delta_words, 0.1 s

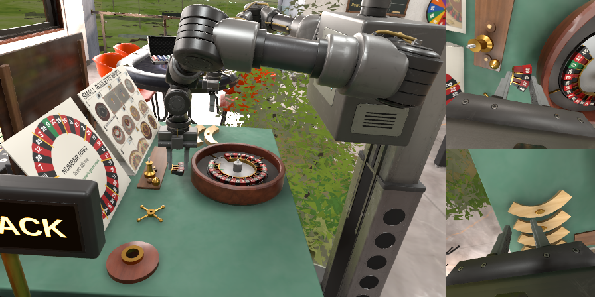R -18 439 1262, 0 100 0, -2 0 -100, 41. L -106 483 832, 0 100 0, 100 0 7, 36. Base. Camera 557, 3 45 89, 100 -6 0

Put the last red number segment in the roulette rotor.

R right 0 L right 7 up 22 away 7 ccw 8 close 36 B500500500
